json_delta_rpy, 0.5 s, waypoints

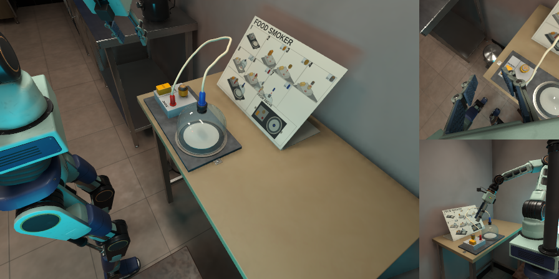R 366 110 269, 32 39 -86, 78 -62 2, 60. Base. Camera 204 -604 586, 37 56 -74, 86 -51 4

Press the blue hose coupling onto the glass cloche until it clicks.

{"arm": {"position": {"x": -0.2, "y": 0.1, "z": -0.3}, "rotation": {"roll": 0.2, "pitch": 0.3, "yaw": 0.3}}, "base": {"forward": 0.0, "left": 0.1, "turn_left": 0.0}}
